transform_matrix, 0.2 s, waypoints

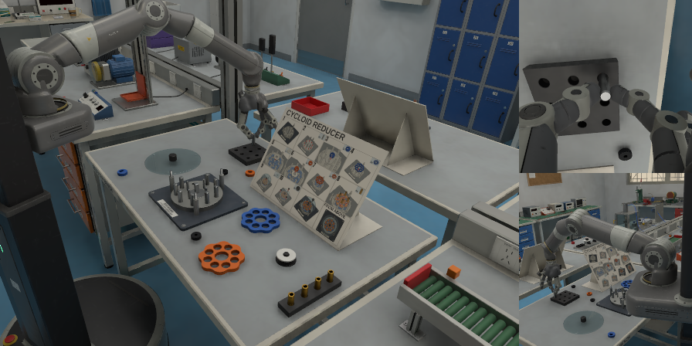R 732 -270 72, 5 -2 -100, 89 -46 5, 8, tips 0 -17 176, 30 99 174, 0 14 178, -30 101 174. Base. Camera -510 -1119 722, 73 48 -48, 56 -83 2
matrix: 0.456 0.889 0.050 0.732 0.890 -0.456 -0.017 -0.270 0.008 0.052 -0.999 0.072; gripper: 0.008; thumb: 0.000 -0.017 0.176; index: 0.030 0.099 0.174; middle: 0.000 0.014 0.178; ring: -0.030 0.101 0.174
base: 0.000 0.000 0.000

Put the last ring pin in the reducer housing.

matrix: 0.456 0.889 0.049 0.732 0.890 -0.455 -0.027 -0.270 -0.002 0.056 -0.998 0.102; gripper: 0.000; thumb: 0.000 -0.006 0.171; index: 0.030 0.096 0.176; middle: 0.000 -0.003 0.170; ring: -0.030 0.098 0.175
